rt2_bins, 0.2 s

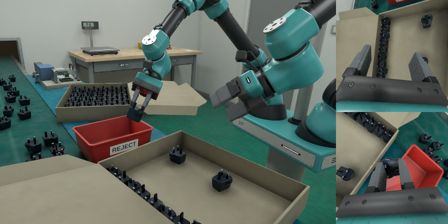R 700 -66 197, 59 51 -62, 80 -49 35, 27. L 572 222 261, 60 -52 -61, -78 -23 -58, 78. Camera 960 710 464, -40 -85 -34, -91 42 3

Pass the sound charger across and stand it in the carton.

0 120 149 134 111 126 181 255 130 120 120 174 111 87 43
